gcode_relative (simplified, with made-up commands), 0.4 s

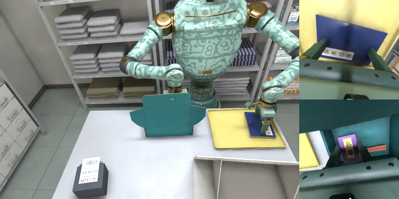R 477 -206 111, 20 1 -98, 2 -100 -1, 44. L 494 200 31, 0 0 -100, -99 12 0, 110. Base. Camera 1165 -232 827, -74 -10 -66, -4 99 -11

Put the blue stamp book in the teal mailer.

T1 G91 G1 X2.1 Y-19.9 Z-1.5 A-0.1 B0.4 C-0.5 S34.2
T2 G91 G1 X0.0 Y0.0 Z0.0 A0.0 B0.0 C0.0 S110.0
